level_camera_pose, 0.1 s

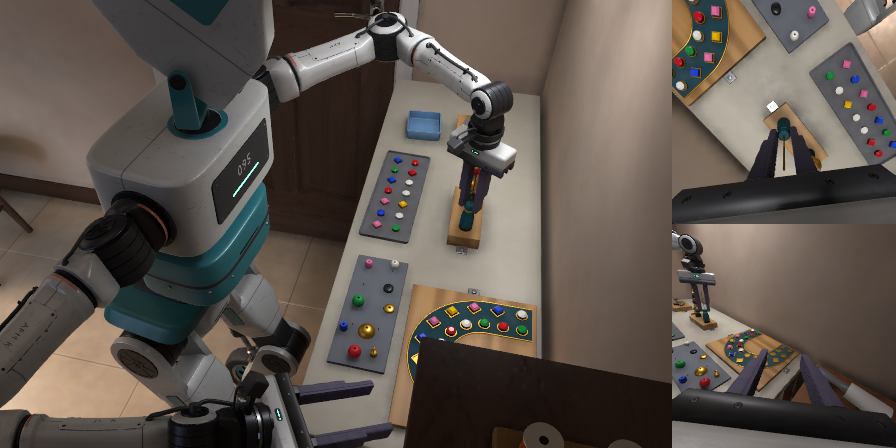R 53 810 448, 89 31 32, 34 0 -94, 60. L 289 889 978, 0 100 0, -73 0 69, 23. Base. Camera 990, 0 70 72, 100 0 0
R513702362589531532534500406060 L572722495500600500427500569023 B500500500

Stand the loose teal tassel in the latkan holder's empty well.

L572724495500600500427500569020
